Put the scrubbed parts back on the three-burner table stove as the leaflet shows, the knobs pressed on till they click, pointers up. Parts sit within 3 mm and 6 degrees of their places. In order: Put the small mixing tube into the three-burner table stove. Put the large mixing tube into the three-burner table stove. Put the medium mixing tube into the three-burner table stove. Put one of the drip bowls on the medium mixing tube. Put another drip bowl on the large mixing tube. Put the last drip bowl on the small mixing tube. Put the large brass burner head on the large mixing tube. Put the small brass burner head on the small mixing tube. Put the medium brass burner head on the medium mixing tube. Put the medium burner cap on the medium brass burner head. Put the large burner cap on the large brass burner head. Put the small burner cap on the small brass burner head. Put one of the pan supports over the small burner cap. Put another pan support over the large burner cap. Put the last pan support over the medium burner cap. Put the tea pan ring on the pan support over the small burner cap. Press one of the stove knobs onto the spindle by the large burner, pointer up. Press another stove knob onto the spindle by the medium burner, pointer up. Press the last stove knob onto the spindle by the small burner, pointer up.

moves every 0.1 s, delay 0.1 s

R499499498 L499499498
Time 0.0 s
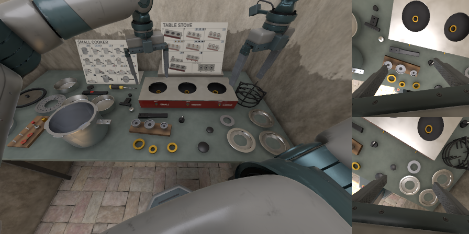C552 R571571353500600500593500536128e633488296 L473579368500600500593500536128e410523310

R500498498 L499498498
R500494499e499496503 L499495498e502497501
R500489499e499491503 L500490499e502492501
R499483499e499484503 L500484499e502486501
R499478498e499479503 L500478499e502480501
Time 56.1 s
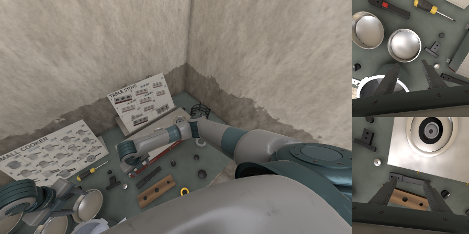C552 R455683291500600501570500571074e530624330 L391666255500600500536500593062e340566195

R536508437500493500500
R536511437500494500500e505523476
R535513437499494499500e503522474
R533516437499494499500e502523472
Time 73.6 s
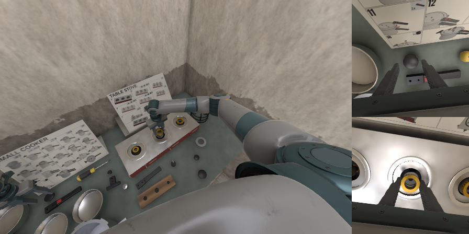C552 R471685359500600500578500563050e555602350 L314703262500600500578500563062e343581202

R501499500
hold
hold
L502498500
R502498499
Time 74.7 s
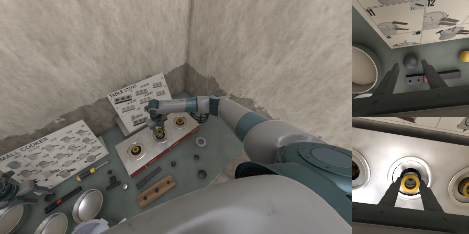C552 R471685359500600500578500563050e555602350 L314703262500600500578500563062e343581202

R502507500 L502507499e501506507
R502515500 L502516499e502510511
R502519500 L502521499
R501517500 L501521500
R501511500 L502515500
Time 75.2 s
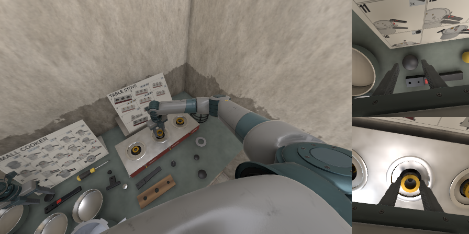C552 R471689359500600500578500563050e554604348 L314707262500600500578500563062e343584205

R501506499500500500515 L502510499
hold
hold
hold
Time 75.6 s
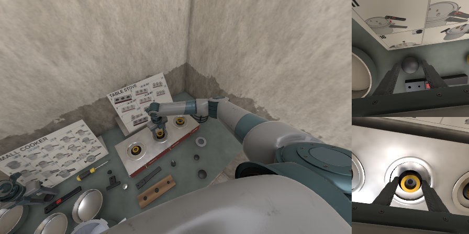C552 R471691359500600500578500563065e554605348 L314710262500600500578500563062e344585206

L501499500500500500460
L501499500500500500460
L501498500500500500460
L501498500501500500490
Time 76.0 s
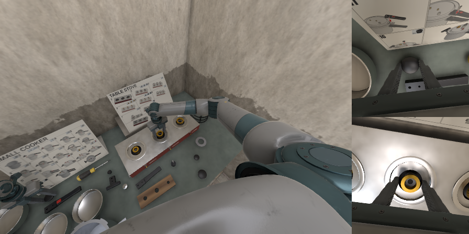C552 R471691359501600500578500563065e554605348 L314711262500600500578500563047e344585206

R501498499 L501498500501500500490
R501492499 L501498499500500500490
R503484498
R510473493
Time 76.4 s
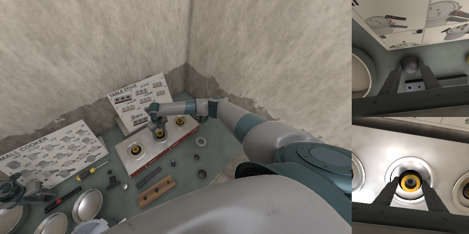C552 R471689359501600500578500563065e554604348 L314711262501600500578500563047e344585206

R520466485 L502495499
R534470474e536488505 L502483500
R547480465500500500507e547492500 L504468501
R556491458 L511453506
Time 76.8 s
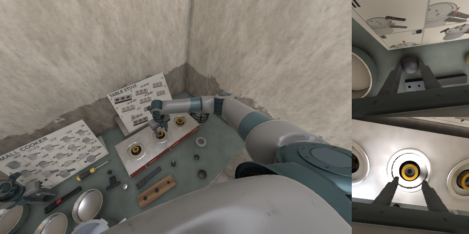C552 R480681353500600501578500563069e564601350 L315707262500600500578500563047e343583205

R560498455 L522446512
R561502453 L538454521
R560505453 L550466528
R560507453 L558478534
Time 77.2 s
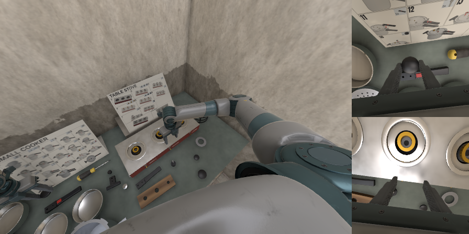C552 R497681339500600501578500563072e582603346 L323694268500600500578500563047e341576201

R560508454e553501480 L562485537
R560509454e553499478 L564488538
R559510453e552498476 L564489537
R558512451 L564489537
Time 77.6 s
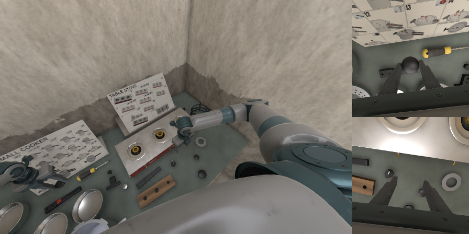C552 R516684325500600501578500563072e599603339 L342690280500600500578500563047e341578206

R556513450 L564489537
R554515448 L565490538e506518538
R551517447 L565490538e507517541
R547523446 L564490538
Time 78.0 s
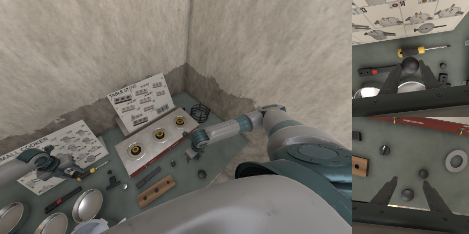C552 R533689310500600500578500563072e613604330 L361687292500600500578500563047e342584217

R542528449 L564490538
R531533461 L564490537
R520534474 L565490537
R510526487 L564490538
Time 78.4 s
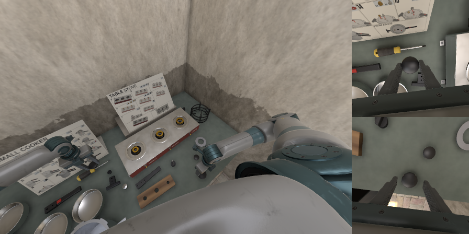C552 R543698297500600500578500563072e621606320 L381684304500600500578500563047e346590231

L564490538
L564490538e526517555
R501501498 L564490537501500500500e528515555
Re499498504 L564490537
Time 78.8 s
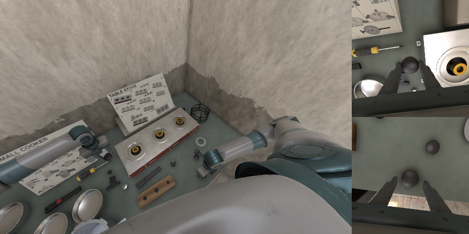C552 R544702296500600500578500563072e621608319 L398682314500600500578500563047e352595243

L564491537
L564493537
L564495538
L564496537
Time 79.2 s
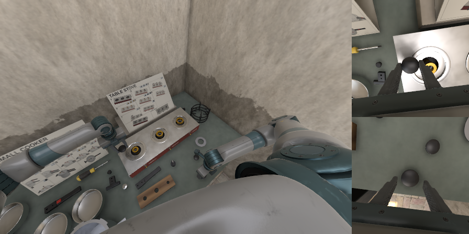C552 R544702295500600500578500563072e621607319 L417679327500600500578500563047e361599260

L564497537e549509552
L564497537
L564498537
L564498537
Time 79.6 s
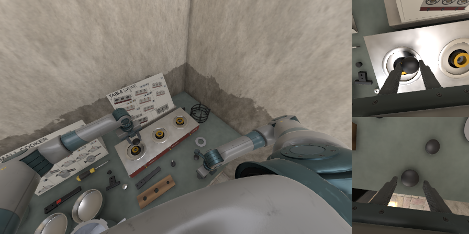C552 R544702295500600500578500563072e621607319 L437679339500600500578500563047e376603276

L564498537
L564498537e562500541
L562499536e562497538
L553503531
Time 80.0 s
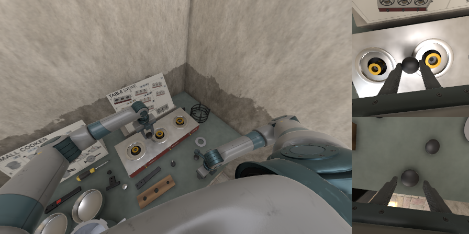C552 R544702295500600500578500563072e620607319 L459679352500600499578500563047e399604293

L542506524
L526506515
hold
hold
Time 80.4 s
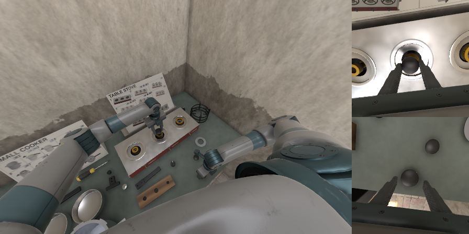C552 R544702295500600500578500563072e620607319 L470681359500600500578500563047e410604298

hold
L500499499
hold
hold
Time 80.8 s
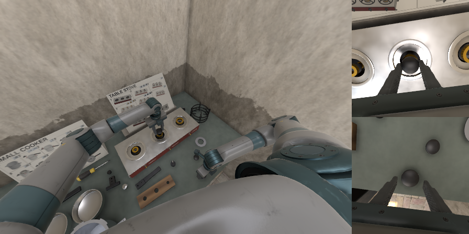C552 R544702295500600500578500563072e620607319 L470681359500600500578500563047e410604298

hold
R499499498 L499499498
R498499498 L498499498
hold
hold
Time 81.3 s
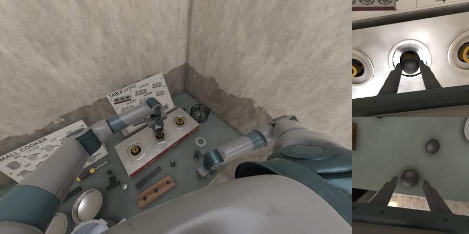C552 R544702295500600500578500563072e620608319 L470681359500600500578500563047e410605298

hold
hold
R500509499 L500507498
R500518499 L500515497
R500523499 L500519497
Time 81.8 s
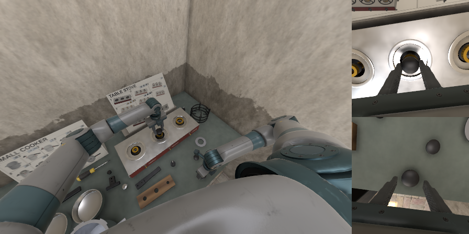C552 R544703295500600500578500563072e619609319 L470682359500600500578500563047e411605298

R500523498 L500517498
R500517498 L500511498
R499510498 L500506498500500500515
R499505499
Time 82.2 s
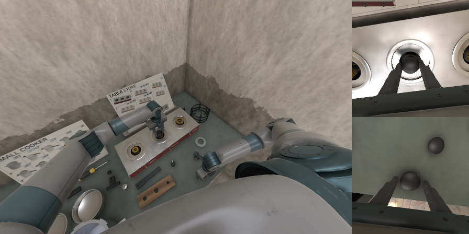C552 R544710295500600500578500563072e618611317 L470688358500600500578500563047e412608297

hold
hold
hold
R500499499500499500460
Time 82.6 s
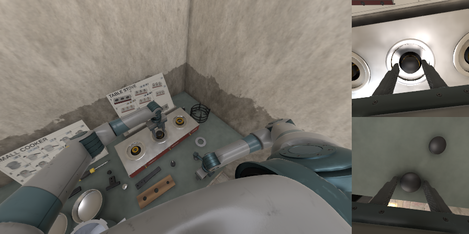C552 R544711295500600500578500563072e618611317 L470688358500600500578500563062e412608297

R500499499500499500460
R500499499500500500460
R500499499500500500490
R499499499500500500490 L500498499
R499499499500500500490 L500494499
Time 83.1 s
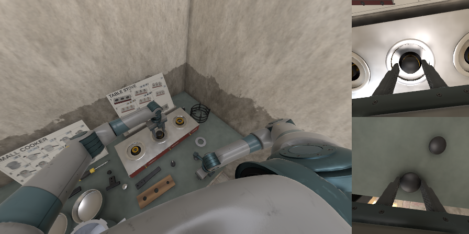C552 R544711295500600500578500563057e618611317 L470688358500600500578500563062e412608297

L499487498
R499498499 L497476491
R500495499 L495467481
R500483499 L490466463e467493491
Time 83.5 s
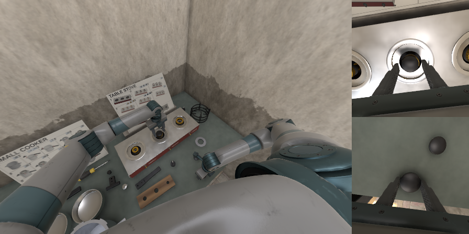C552 R544711295500600500578500563057e618611317 L470684358500600500578500563062e409606297

R499469500 L486471446e459497483
R496453506 L483478434
R492445516 L482483428
R487450532e498474524 L481486426
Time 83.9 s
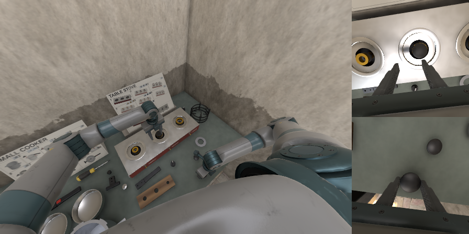C552 R543704295500600500578500563057e620608319 L467676345500600501578499563062e399605292

R481460547e491475529 L482488425
R478471558e486477530 L482488425
R475478564e483480529 L482489426
R474481566e481482528 L484490435
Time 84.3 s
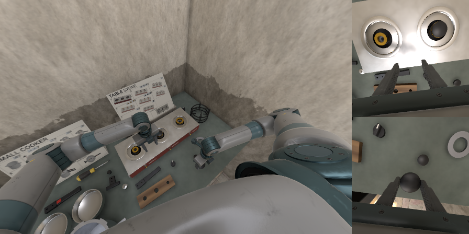C552 R538689311500600499578500563057e617599328 L461671320500600501578499563062e384609279

R473483567e479484527 L486491446
R474484567e477485526 L491494463
R474486567
R474487568
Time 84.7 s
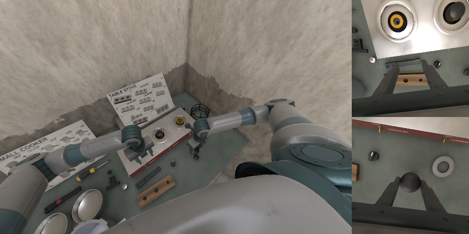C552 R530685332500600499577500563057e611594337 L457668304500600501578499563062e379610273

R474488568
R474488568
R474488567
R473489568e465493521
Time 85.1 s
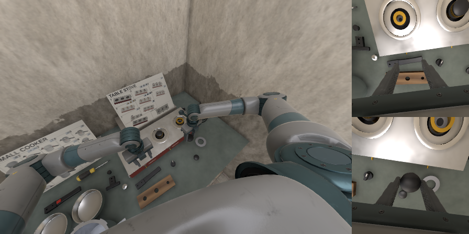C552 R522682353500600499577500563057e602592343 L457668303500600500578500563062e378610273

R473492568e462492521
R474494568e459494520
R475497566e457496518
R478501557e460500514
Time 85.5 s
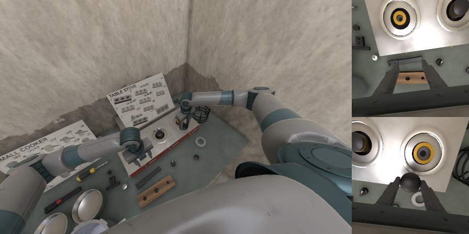C552 R514680374500600499578501563057e590590349 L457668303500600500578500563062e379610273

R482506545e465502510
R489506528502500500500
hold
hold
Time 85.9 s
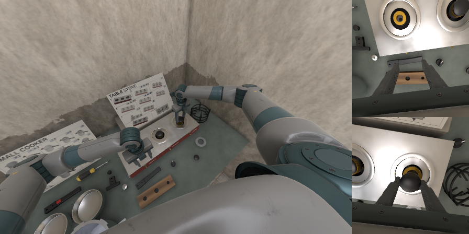C552 R508681388500600499578500563057e581590351 L457669303500600500578500563062e379610272

R500499500
hold
hold
R499507499 L512504502500501500492
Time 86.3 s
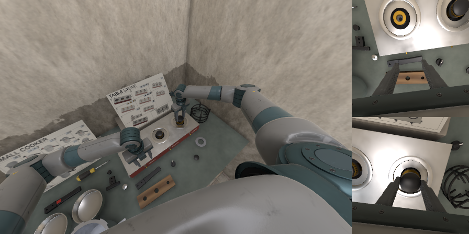C552 R508682389500600500578500563057e581591351 L457668303500600500578500563062e379610273

R500514499 L526508505501503501500
R500518499 L544513508502508501500
R501516499 L555516511504512502500e551512531
R501511499 L562518513505517503500e557510534
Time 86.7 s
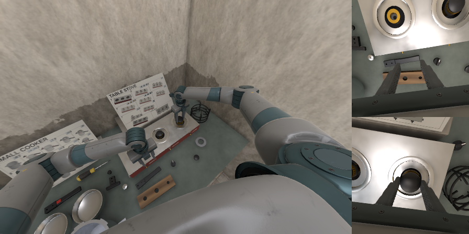C552 R508686389500600500578500563057e580593351 L466671305499600501580500560054e389613279

R500506498500500501515 L565519515506519503500e561508534
L567520515507521503500e563506531
L567520515507521503500
L567520515507521502500
